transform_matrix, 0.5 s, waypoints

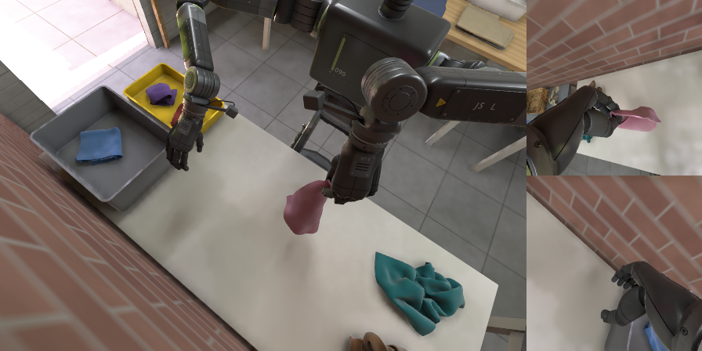R 524 -249 213, 10 2 -99, 98 16 10, 60, tips 15 9 124, 21 84 125, 4 84 125, -13 85 122, -28 86 109. L 450 121 422, -22 -12 -97, -85 -47 25, 0, tips 22 -47 121, 24 -59 127, 4 -50 123, -13 -49 122, -27 -52 109. Base. Camera 719 106 892, -38 -20 -90, -60 80 7
right matrix: -0.158 0.982 0.100 0.524 0.987 0.158 0.016 -0.249 0.000 0.101 -0.995 0.213; gripper: 0.060; thumb: 0.015 0.009 0.124; index: 0.021 0.084 0.125; middle: 0.004 0.084 0.125; ring: -0.013 0.085 0.122; little: -0.028 0.086 0.109
left matrix: 0.484 -0.848 -0.218 0.450 -0.875 -0.468 -0.120 0.121 0.000 0.249 -0.969 0.422; gripper: 0.000; thumb: 0.022 -0.047 0.121; index: 0.024 -0.059 0.127; middle: 0.004 -0.050 0.123; ring: -0.013 -0.049 0.122; little: -0.027 -0.052 0.109
base: 0.000 0.000 0.000

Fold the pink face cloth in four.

right matrix: -0.158 0.982 0.099 0.524 0.987 0.158 0.017 -0.249 0.001 0.101 -0.995 0.213
left matrix: 0.484 -0.848 -0.218 0.450 -0.875 -0.469 -0.119 0.121 -0.001 0.249 -0.969 0.422; thumb: 0.019 -0.070 0.108; index: 0.020 -0.036 0.117; middle: 0.005 -0.046 0.120; ring: -0.013 -0.050 0.122
